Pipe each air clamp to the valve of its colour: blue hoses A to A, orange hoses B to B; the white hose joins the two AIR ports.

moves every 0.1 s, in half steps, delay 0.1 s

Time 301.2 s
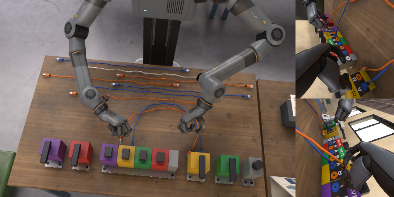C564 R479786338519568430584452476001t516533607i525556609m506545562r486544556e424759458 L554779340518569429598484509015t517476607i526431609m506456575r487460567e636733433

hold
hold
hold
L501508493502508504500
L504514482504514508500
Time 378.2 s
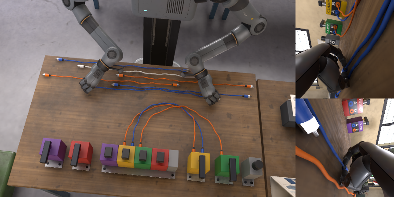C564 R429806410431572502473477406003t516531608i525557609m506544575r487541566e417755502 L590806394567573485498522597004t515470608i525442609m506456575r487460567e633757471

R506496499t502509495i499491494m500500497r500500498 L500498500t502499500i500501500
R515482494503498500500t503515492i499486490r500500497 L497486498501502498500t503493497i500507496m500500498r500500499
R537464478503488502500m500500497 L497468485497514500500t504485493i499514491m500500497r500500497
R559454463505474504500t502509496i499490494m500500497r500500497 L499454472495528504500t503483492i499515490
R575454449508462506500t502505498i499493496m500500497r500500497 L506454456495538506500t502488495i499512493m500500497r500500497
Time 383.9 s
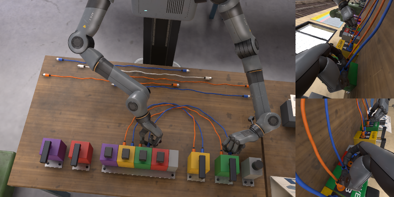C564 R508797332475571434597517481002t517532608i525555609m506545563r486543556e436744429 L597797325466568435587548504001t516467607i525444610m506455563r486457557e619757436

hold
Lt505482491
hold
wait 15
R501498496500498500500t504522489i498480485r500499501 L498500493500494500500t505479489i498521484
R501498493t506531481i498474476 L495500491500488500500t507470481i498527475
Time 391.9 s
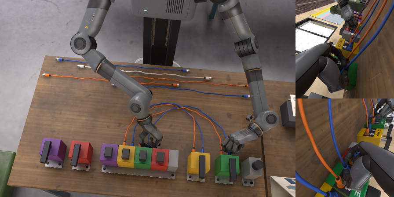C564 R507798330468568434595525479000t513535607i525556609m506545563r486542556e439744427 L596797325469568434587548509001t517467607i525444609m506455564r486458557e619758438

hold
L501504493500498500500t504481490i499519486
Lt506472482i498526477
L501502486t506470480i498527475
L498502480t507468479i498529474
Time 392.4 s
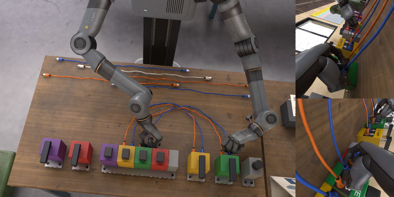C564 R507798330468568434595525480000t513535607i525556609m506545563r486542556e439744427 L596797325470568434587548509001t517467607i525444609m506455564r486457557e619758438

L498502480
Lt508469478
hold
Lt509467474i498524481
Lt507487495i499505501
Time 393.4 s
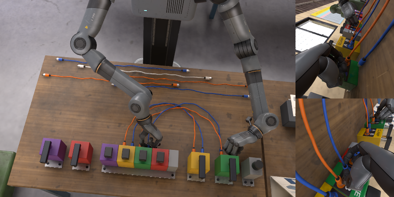C564 R507798330468568434595525479000t513535607i525556609m506545563r486542556e439744427 L596797322470568433587548509000t513453605i524458604m506456568r487459561e618757436

Lt503505502i501491505m500500504r500500504
Lt503506502m500500503r500500503
Lt502506502i501491505
R501502498 L500500497t502507502i501490505
hold
L498502499t501507503
Lt501508503i501490506
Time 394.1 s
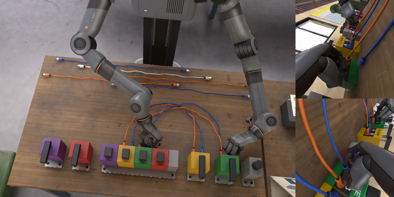C564 R507798330468568434595525479000t513535607i525556609m506545563r486542556e439744427 L596797322470568433587548510000t513453605i524456603m506457574r487460566e618757436

hold
L500500497t501508503i501490506
Lt501508502
Lt501508502i501490505
Lt500501499i500498500m500500499r500500499
Lt500501499i500499499
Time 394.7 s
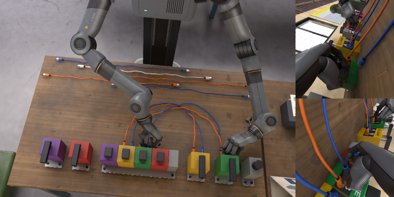C564 R507798330468568434595525479000t513535607i525556609m506545563r486542556e439744427 L596797322470568433587548509000t514461607i525446609m506457574r487460566e618757436

Lt501506500i501494500m500499500r500500501
L501502498t502512501i501488501m500500501
Lt502511501i501489501
hold
Lt501503500i500498500
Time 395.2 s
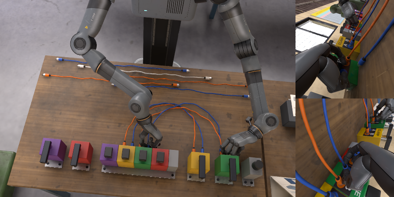C564 R507798330468568434595525479000t513535607i525556609m506545563r486542556e439744427 L596797322470568433587548509009t515472607i526435609m506456575r487460566e618757436

Lt501501500
Lt501500500i500501500r500499501
L501502508
L502504520t501499500i500501500
R502502497 L505504519i500501500
Lr500500499
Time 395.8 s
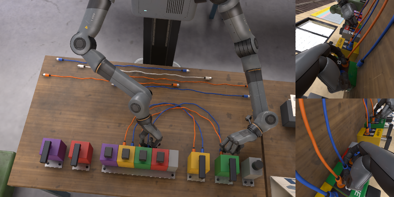C564 R507798330468568434595525479000t513535607i525556609m506545563r486542556e439744427 L596798325470568433587548509010t517473607i526435609m506456575r487459567e619758438

hold
Rt512529479i498471473
hold
hold
R503500500500502500500
R503498502500506500500
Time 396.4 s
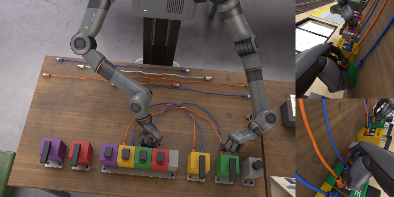C564 R507798330468568434595525479000t513535607i525556609m506545563r486542556e439744427 L596798325470568433587548509010t517472607i526436609m506456575r487459567e620758439

R502498507
R503498510
L499498502
L499498502500502500500
hold
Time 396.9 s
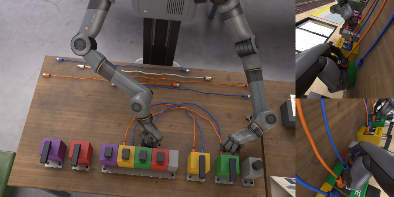C564 R507798330466568435594525476000t512536607i525556609m506545563r486542556e439745427 L596798325470568434587548510009t517472607i526436609m506456575r487459567e620758439

hold
Lt500503500i500497500
R501500508500500500500 Lt500504500i500496500
hold
hold
R504498508
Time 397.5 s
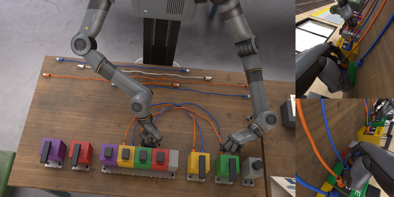C564 R506798330465568435594525476000t512536607i525556609m506545563r486542556e439745428 L597798325469568434587548509015t517476607i526432609m506456575r487459567e620758439

L500496503
L500494503
Rt513529478i498471472 L502486507
L505476514500500497500
L503460532498500486500
L492456552498502476500
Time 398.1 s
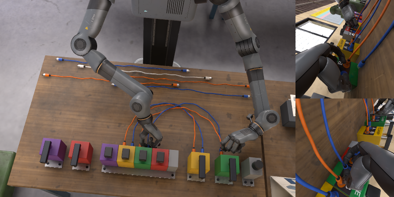C564 R506798330465568435594525475000t512536607i525556609m506545563r486542556e439745428 L597795326470569434588547509015t517476607i526432609m506456575r487459567e621758441

L478488564496504472500
L468528561495504471500
L474544540496502476500
L484538518498502486500
L494522505499502494500
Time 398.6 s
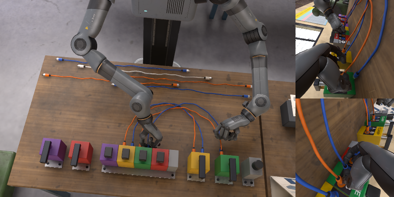C564 R506798330465568435594525475000t512536607i525556609m506545563r486542556e439745428 L593796339486572432597525507015t517476607i526432609m506456575r487459567e631756456

hold
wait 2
L500498503
hold
L501496506
L499494507
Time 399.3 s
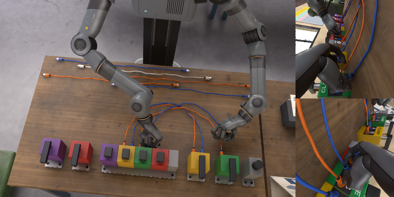C564 R506798330465568435594525475000t512536607i525556609m506545563r486542556e439745428 L592799339487572432597522506015t517476607i526432609m506456575r487459567e630757456

Rt514529479
hold
hold
L502504501t500497500i500502500
L500508500i500503499m500500499
L500516500t500499500i500502500m500499500
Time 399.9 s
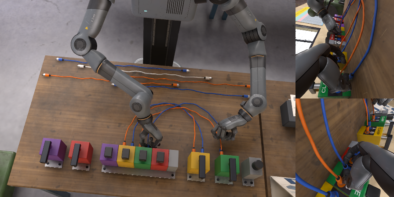C564 R506798330465568435594525476000t512536607i525556609m506545563r486542556e439745428 L592799340487572432597522506014t517475607i526433609m506456575r487459567e631757456

L501524498t500499500i500502500
L501528498t501496498i500505498m500500498r500500498
L500526500t500499500i500501500m500501500r500501500
L500518503t501497499i500504499m500501499r500500499
L500510503t500500501i500499501m500500501r500500501
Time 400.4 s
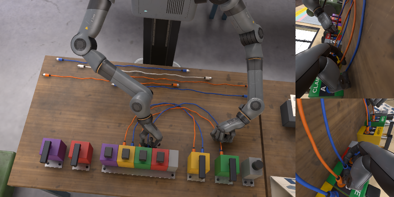C564 R506798330465568435594525476000t512536607i525556609m506545563r486542556e439745428 L592806339487572432597523505008t517472607i525437608m506456574r487460566e628759455

L502504501i500499501m500500501
hold
Lt500502501m500500501
hold
Lt500499501i500503500
Lt500497501i500505500
Li500505500
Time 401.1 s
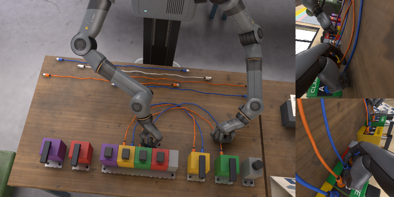C564 R506798330465568435594525476000t512536607i525556609m506545563r486542556e439745427 L592807339487572432597522506007t517470607i525437609m506456575r487460566e627759455

Lt500497501i499505500
Lt500498500i499505500
Lt500498500i499505500
Lt500497500i499505500
Lt500496500i499505500
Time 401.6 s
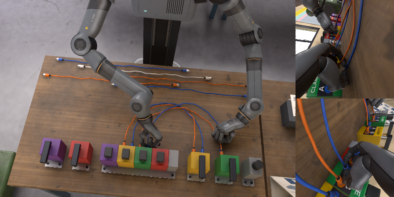C564 R506798330465568435594525476000t512536607i525556609m506545563r486542556e439745428 L592807339487572432597523506000t517466608i525444609m506456575r487460566e627759455

Lt500496500i499505500
Rt515529478i499470471 Lt500496500i499505499
Lt500495500i499505499
Lt500495499i499506498
Lt500499499i500502499
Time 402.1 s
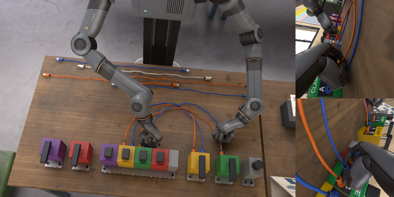C564 R506798330465568435594525476000t513536607i525556609m506545563r486542556e439745427 L592806339487572432597523506000t517463609i524448610m506456575r487460566e627759455

Lt501494496i500506496m500500498r500500499
Lt502490494i499510493m500500497r500500497
Lt502488493i499512492m500500497
R504500508 L503502502t502488494m500500497r500500497
Lm500500497r500500497
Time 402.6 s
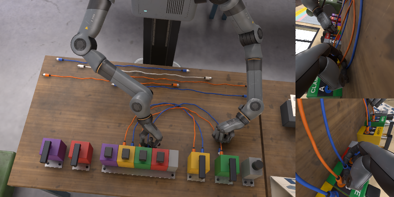C564 R506798330465568435594525476000t513536607i525556609m506545563r486542556e439745427 L592806339487572432597523506000t517462608i524449609m506456572r487459564e627759455

Li499511493m500500497
Lm500500497r500500497
Lm500500497
L505498506m500500497r500499497
L509494512m500500497
L517490521m500500497r500499498
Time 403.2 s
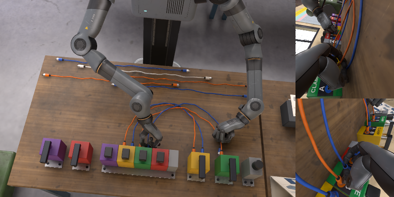C564 R506798330465568435594525476000t513536607i525556609m506545563r486542556e439745427 L592806339487572432597522506000t517461608i524449609m506456567r487459559e628759455

L524486531t501492496i499508495r500499498
L528490539t501495497i500506496m500499498
L529494541r500499499
L531498539500500500500e509498537
L529498538e506500535
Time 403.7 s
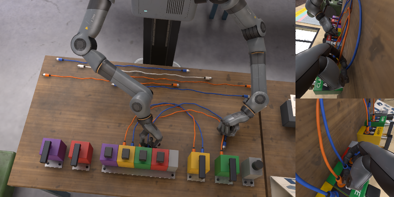C564 R506798330465568435594525476000t513536607i525556609m506545563r486542556e439745428 L598804347488572432597522506000t517462608i524449609m506455563r486458556e632758463

L528502539
L526506535
L520508526
L512508517t501493497i499507496
L506506512t501492496i499508495
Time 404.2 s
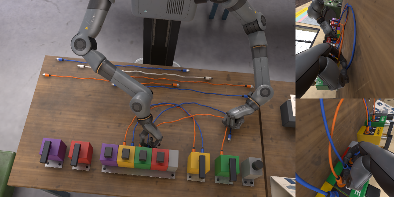C564 R506798330465568435594525476000t513536607i525556609m506545563r486542556e439745428 L605806355488572432597522506000t517462608i524449609m506455563r486457556e633757471

L504502508t501491496i499509495
Lt502490495i499510494
Lt502489494i499511493
Li499511492
hold
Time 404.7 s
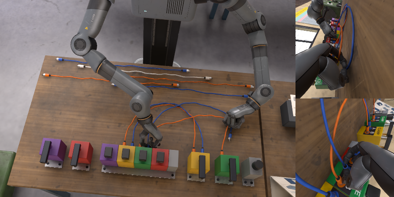C564 R506798330465568435594525476000t513536607i525556609m506545563r486542556e439745428 L606806356488573432597522506000t517461608i524449610m506455563r486457556e633757472

hold
Lt502493496i500507495m500500501r500500501
Lt501508503i501491502m500501505r500501505
Lt500521505i502474506m500501510r500502509
Lt501526506i503470506
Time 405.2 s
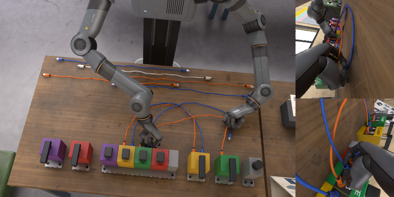C564 R506798330465568435594525476000t513536607i525556609m506545563r486542556e439745428 L606806356488573432597522506000t517464609i525445610m506456567r487458559e633757472

Lt500521504i502472503m500500507r500501506
Lt502520502i502481499
R504500508 L500506500t502518501i500496500
Lt503517501i500503500
Lt504514501
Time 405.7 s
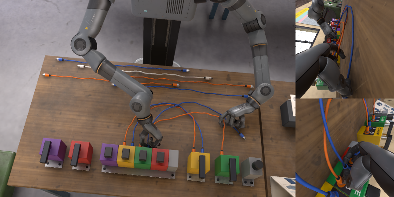C564 R506798330465568435594525476000t513536607i525556609m506545563r486542556e439745427 L605805357488572432597522506037t514488612i528413615m506456576r487460567e633757472

Lt505512501m500500499
Lt506510501i500502500
Lt507509501
Lt507508501
Lt508507502
L506510502
L506506502t508506502
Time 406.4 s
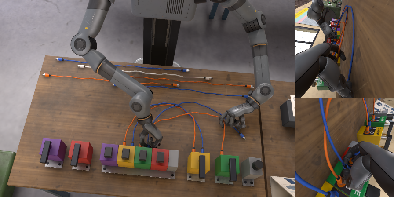C564 R506798330465568435594525476000t513536607i525557609m506545563r486542556e439745427 L605805357488572432598521506039t515492613i527417615m506456575r487460567e633757472

L504502501
L503494502t507506501
R505500506 L505484504t506505500
L503474502t504502499
L500462500t499497499
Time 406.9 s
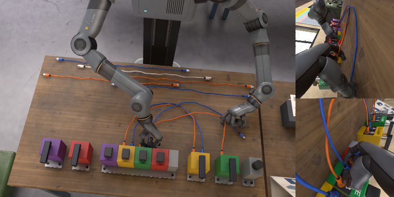C564 R506798330465568435594525475000t513536607i525556609m506545563r486542556e439745428 L606802357488573432597522506043t522497615i527417615m506456575r487460567e635756473

L499456502t495494499
L499464502t495495500
L500482503
hold
Lt499499500
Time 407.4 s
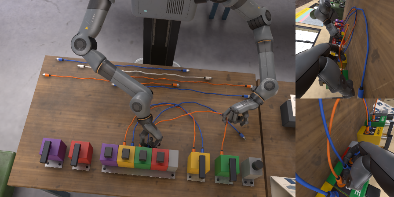C564 R506798330465568435594525475000t513536607i525556609m506545563r486542556e439745428 L606794357488572432597522506037t518491614i527417615m506456575r487460567e637752474

hold
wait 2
L500500500
hold
R504500508
L499498502i500500501
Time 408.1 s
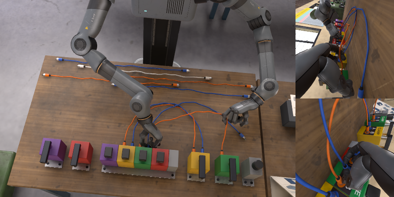C564 R506798330465568435594525476000t513536607i525556609m506545563r486542556e439745428 L606795357488572432597522506036t517490614i527418615m506456575r487460567e637752473

hold
L500496500500498500500t500497496i500503496
L503488500500490500500t500491494i499509493
L509482495500480500500t500489494i499511494
L523484480500464500500t500490497i499510497
L535496469500452500500t501496498i500504498r500500499
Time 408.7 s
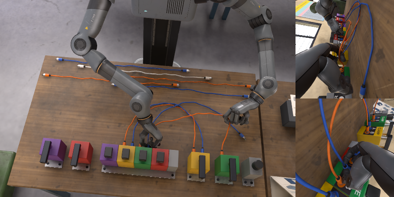C564 R506798330465568435594525476000t513536607i525556609m506545563r486542556e439745428 L607792355495573431596522517023t517481608i526427609m506456575r487460567e638751475

L538514464500448500500t501492498i500508497m500500497r500500497
L532530469498450499500t500499500i500502500m500500501r500501500
L522532482498462499500m500500501r500500501e502498494
L511524493498476499500t500499500i500503500m500500501r500500501e501498496
L503512500t500491497i499510496m500500497r500500498e501498498
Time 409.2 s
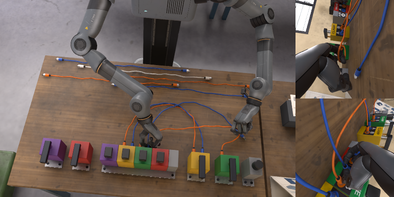C564 R506798330465568435594525476000t513536607i525556609m506545563r486542556e439745428 L616797347522573435582522552015t518476607i526433608m506456575r487460566e640749474

L502504501t500500501i500498501m500501500r500500501e501498498
L500500503500500500500t500503501m500500501r500500501
Li501491504
Li501495502
Li500497501
